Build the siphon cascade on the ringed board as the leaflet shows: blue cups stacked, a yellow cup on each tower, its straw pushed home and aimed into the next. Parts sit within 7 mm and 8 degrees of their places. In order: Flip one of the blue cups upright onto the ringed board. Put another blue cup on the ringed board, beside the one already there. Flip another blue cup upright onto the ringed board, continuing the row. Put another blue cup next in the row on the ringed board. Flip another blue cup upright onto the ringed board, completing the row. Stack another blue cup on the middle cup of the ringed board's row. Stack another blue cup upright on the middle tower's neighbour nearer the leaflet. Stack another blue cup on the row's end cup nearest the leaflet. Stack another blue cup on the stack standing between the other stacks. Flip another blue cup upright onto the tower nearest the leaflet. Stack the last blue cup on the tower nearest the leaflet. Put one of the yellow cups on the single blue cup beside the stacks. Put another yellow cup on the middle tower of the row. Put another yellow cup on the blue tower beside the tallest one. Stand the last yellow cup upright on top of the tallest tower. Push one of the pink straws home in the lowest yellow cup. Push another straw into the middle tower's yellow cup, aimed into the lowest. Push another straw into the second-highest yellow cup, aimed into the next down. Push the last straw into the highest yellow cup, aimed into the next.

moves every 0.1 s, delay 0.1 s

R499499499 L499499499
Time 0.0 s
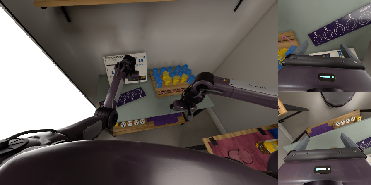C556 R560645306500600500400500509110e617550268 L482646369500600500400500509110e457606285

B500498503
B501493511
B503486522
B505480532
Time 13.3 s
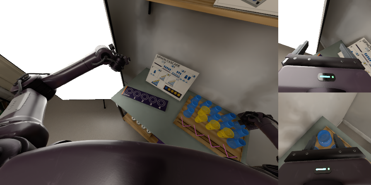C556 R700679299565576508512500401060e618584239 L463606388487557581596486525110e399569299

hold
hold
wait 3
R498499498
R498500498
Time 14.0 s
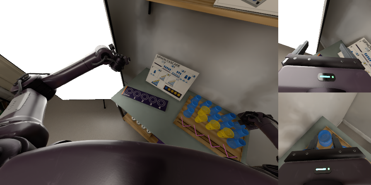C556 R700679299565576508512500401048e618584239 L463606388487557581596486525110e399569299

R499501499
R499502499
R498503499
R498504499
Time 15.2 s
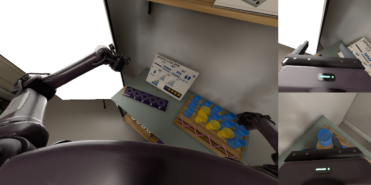C556 R699681299565576508512500401048e617586240 L463606388487557581596485525110e400569299

R499485499 L514506495501505496500
R498478499 L521509493502507495500
R498466500 L525511491503509494500
R497457504 L528511490503510493500
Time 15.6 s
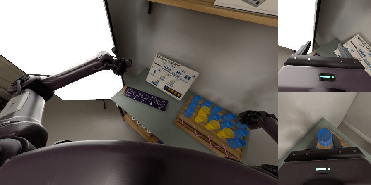C556 R699674299565576508512500401048e620582237 L471609386497555583596479517089e398569298

R494457516 L528511490503510493500
R489463530 L529512489503511493500
R485470540501500501500 L530512490503511493500
R480477543502499502500 L531512490503511493500
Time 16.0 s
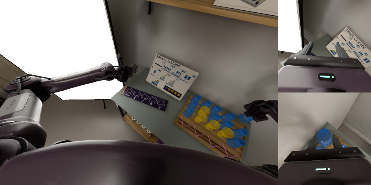C555 R696657310565576508512500401048e623575236 L484615383516551584595469501078e396569297

R471484540505498506500 L532512488503511493500
R461490535509496510500 L532512487503511492500
R454494528513495514500 L532511486503511492500
R450497522514495517500 L533511486503512492500e512506506
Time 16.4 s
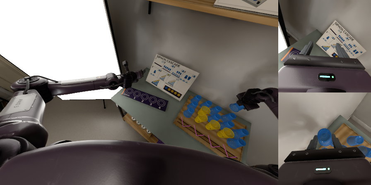C556 R682651326555582519516512402048e621577241 L499620377535545582590459484078e398570297

R448500518515495518500 L533512487504512492500
R446502516515495519500 L533512487504511492500
R445503513514494521500 L533513486503512492500
R445503512514494522500e498507486 L533512486503512492500
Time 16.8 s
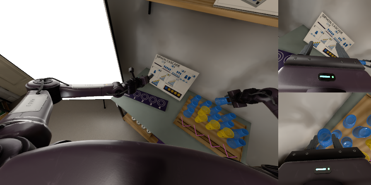C556 R660652335529587541516537409048e623576235 L514626372554535576580450466078e404574300

R445503510514494522500 L532511485503512492500
R445503508514494522500 L532511484503512492500
R445501508513494523500 L531510484504512491500
R444501506512493524500 L531511483504513491500
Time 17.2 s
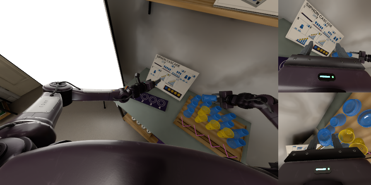C556 R636653340497581559507559420048e622578228 L529631366571525566566443450078e412581301

R445500505512493524500 L530511482503513491500e526514502
R446500504511493524500 L529510482503513491500
R446499502510492524500 L528509480504514491500
R447497499510491525500 L526507479504514491500
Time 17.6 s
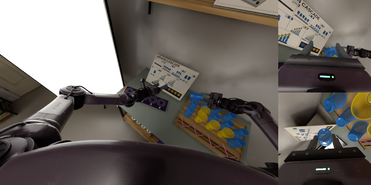C556 R612654343463562569491572431048e618586225 L543636359585511551546439436078e422587301

R448495495510490526500 L524506478504514491500
R451494492509490525500 L522506478504514490500
R456494490508490523500 L518505480503513491500
R462494490507491521500 L515504483503511493500
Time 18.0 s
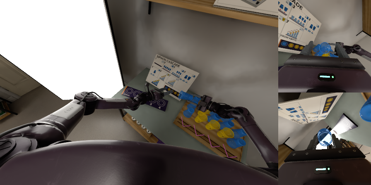C556 R591652341435532568472574438048e612595227 L554640349595495531522438425078e433595298

R473495492505493515500 L510502488502508495500
R482497494503495509500 L505501491501505497500
R491498496 L501499496
R496499498500499501500
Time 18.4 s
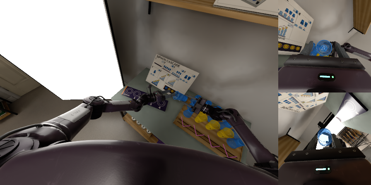C556 R580651339424514563463571440048e608599231 L558641345597488521509439422078e441599295

hold
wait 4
L498499499
hold
hold
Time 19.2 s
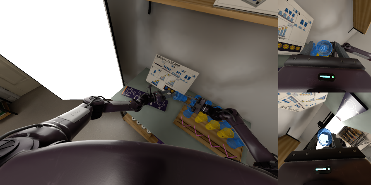C556 R580651339424514563463571440048e608599232 L558641345597488521510439422078e442600295

hold
L503501498500500499500
L508504496
L513506494501501499500
L516507494501501499500
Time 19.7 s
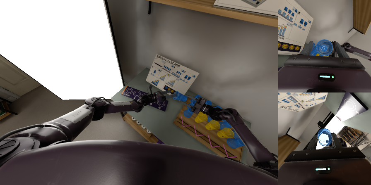C556 R580651339424514563463571440048e609599232 L560642345597487521509439422078e445601294

L516506495
L513504497
L507501498
L502500498
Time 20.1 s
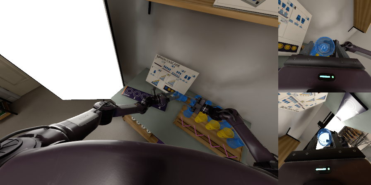C556 R580651339424514563463571440048e608599232 L567645343597486520508439421078e454603289

L500500498
hold
hold
L499498499500500500497
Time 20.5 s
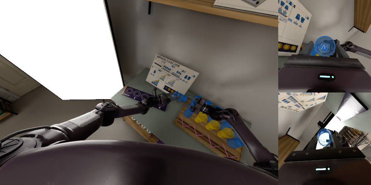C556 R580651339424514563463571440048e608599232 L568646343597487520508439421078e456604288

L498498499500500500496
hold
hold
L499499499500500500497
hold
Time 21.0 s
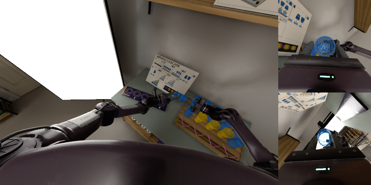C556 R580651339424514563463571440048e608599232 L568645343597487520508439421074e456604289

L499498498500500500497
hold
hold
hold
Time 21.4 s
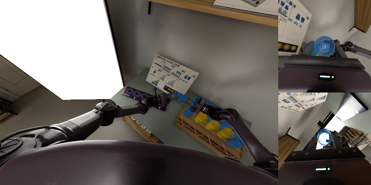C556 R580651339424514563463571440048e608599232 L568646343597487520508439421069e455604289

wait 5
L498498498
hold
hold
hold
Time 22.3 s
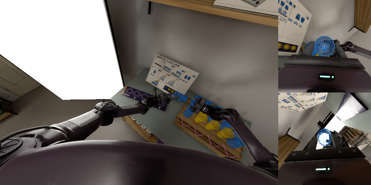C556 R580651339424514563463571440048e608599232 L568645343597487520508439421068e455604289

R499498499500500500512
hold
hold
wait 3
R500500498 L497498499
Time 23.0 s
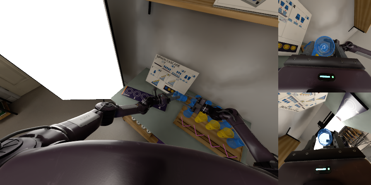C556 R580651339424514563463571440060e608599232 L568645343597487520508439421068e455604289

R502500498 L495497499
R508502497 L489496501
R515505496 L481494503500499501500
R519508495501502494500 L470496508499497505500
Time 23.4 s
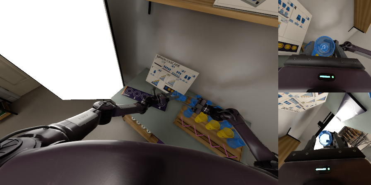C555 R583652338423514563463571440060e609598233 L565645343597487520509439421068e452603290

R519509496502506483500 L460502514498494510500
R514509496501509475500 L453507517496490515500
R511507496500510470500 L450510518496489518500e454470517
R509506496500509468500e500494469 L448511520496489519500e460468514
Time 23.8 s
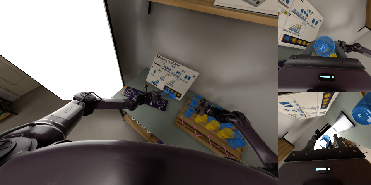C556 R591656337436533570479580444060e611596225 L547647350595506532529439426068e432595298

R508506496499508467500e501493476 L447512523495488519500e464469509
R508507496496506468500 L447513523495488519500
R508507494495505468500 L446513522495488520500
R507506493494504468500 L446512522494488520500
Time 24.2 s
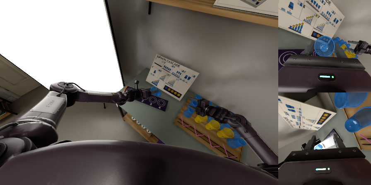C555 R595660336467560573514580441060e612592214 L524653360581535547558447438068e416582302

R506506491492503468500 L446512522494488520500
R506506491489502469500 L445512522495488520500e488477503
R507506490488501470500 L444512521495488520500
R507506489487501470500 L444512521494488521500
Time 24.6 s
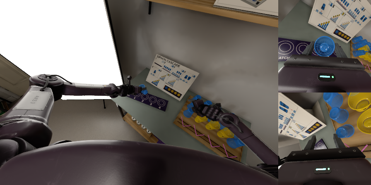C555 R599662332502576564545557431060e616588215 L500658370557560556582464455068e407571303

R507507487485501471500 L445512521494488521500
R506509486484500473500 L449514520495488520500
R505512484483500476500 L455516518495489519500
R503513486487500482500 L467515514495491515500
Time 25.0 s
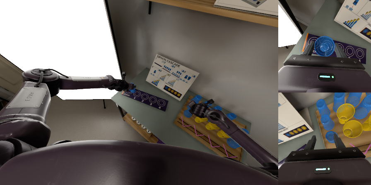C556 R602666327536581546561516423060e615591222 L477664379525578558596489473068e406566304

R501512492493500490500 L484512510497495509500
R501509496 L496508506
L500503501500499501500
R499500498500500500500
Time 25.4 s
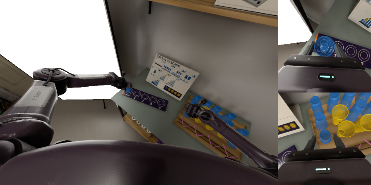C556 R602671324547580538562500422060e613594227 L470669384512582556598500480068e412567306

hold
hold
hold
L500500500
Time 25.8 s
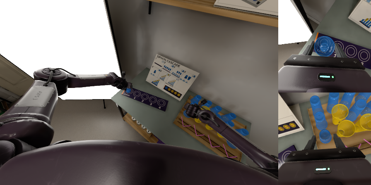C556 R602671324547580538562500422060e613594228 L471669384511582556598500481068e413567306

R500499500 L500500500
L500500500
hold
hold
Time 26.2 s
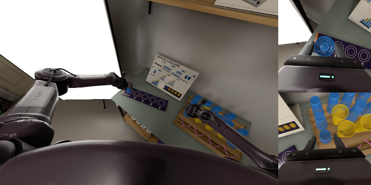C556 R602671324547580538562500422060e613594228 L471670384511582556598500481068e413568307

hold
L500502503
L501506507
L503509512
L503511514
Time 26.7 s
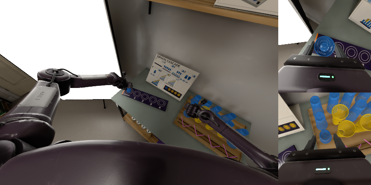C556 R602671324547580538562500422060e613594228 L471671386511582556598500481068e415569307

L502513510
L500512505
L499509501
L499505499
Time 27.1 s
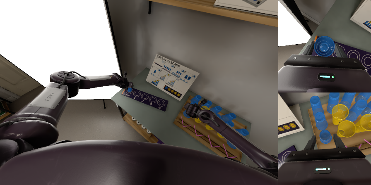C556 R602671324547580538562500422060e613594228 L472677391511582556598500481068e422573308

L499503499
L499502499500500500509
hold
hold
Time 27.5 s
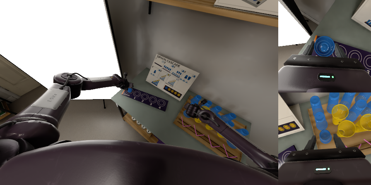C556 R602671324547580538562500422060e613594228 L472679391511582556598500480068e423575308

hold
hold
hold
hold
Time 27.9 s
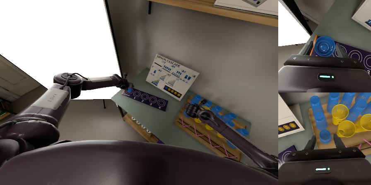C556 R602671324547580538562500422060e613594228 L472679391511582556598500481077e423575308

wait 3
L499498498
hold
hold
L499499499
hold
R500500499
R501502500
R503504502
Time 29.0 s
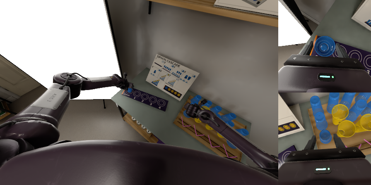C556 R602672324547580538562500422060e613594228 L472679391511582556598500481077e423574307

R504508503
R504510503
R503511501
R500509500
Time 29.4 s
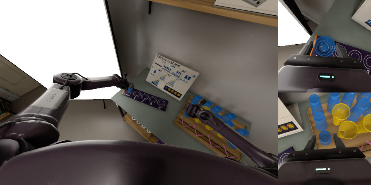C556 R604675325547580538562500422060e613594229 L472679391511582556598500481077e423574308

R499506499
R499503499
hold
R499499499
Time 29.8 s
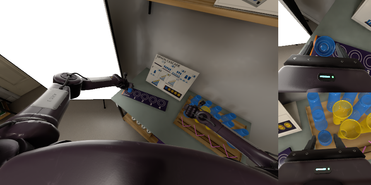C556 R605679325547580538562500422060e613595231 L472679391511582556598500481077e423574307

R499499499500500500487
hold
hold
hold
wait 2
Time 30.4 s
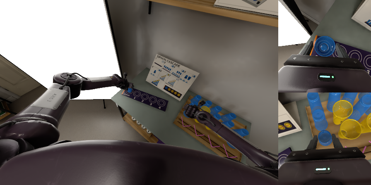C556 R605679325547580538562500422047e613595231 L472679391511582556598500481077e423574307

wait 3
R499500499
R499502499
R499503499
R499504499
R499505499
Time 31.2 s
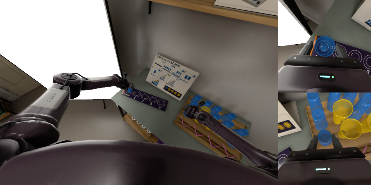C556 R605680326547580538562500422048e612595231 L472679391511582556598500481077e423574308

R500505499
R500503499
R500501499499500500500
hold
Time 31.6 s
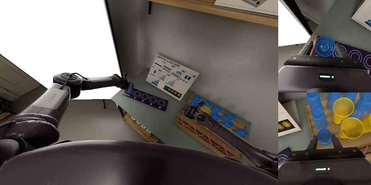C556 R605681326547580538562500422048e612595232 L472679391511582556598500481077e423575308

hold
hold
R499497499 L499497499
R499493499 L499495499e503496502
R500484499 L499491499
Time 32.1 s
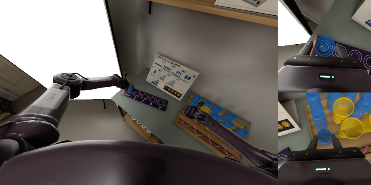C556 R605681325547580537562500422048e612595231 L472678391511582556598500481077e423574308

R498477500500498500500 L499486499
R484474504498489501500 L497479498
R469475510495480503500e496506499 L496474497501501499500
R457482516495478503500e489514507 L492470496502503499500
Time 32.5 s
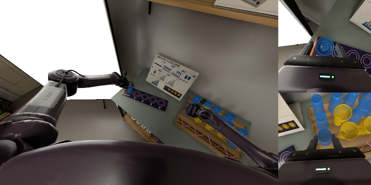C556 R602673326544581540568499427048e613594229 L472673390511582556598500481077e420570308

R449490519496480502500 L488469494503503499500
R446494521498483502500 L487468493504503499500
R447496521499485502500 L486468493504503499500
R447498520499487501500 L485468492503503499500
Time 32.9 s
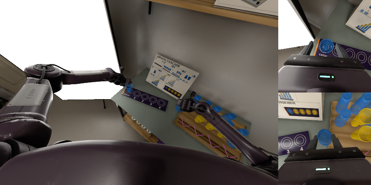C556 R581667335527585545587498451048e608600235 L468659388515579559597499477077e409562306

R447498520499488501500 L485468491502503499500
R448498520500488501500 L485468490502503499500
R448499520500488501500 L484468490503502499500
R448499520500488501500 L484468490503502499500e480484484
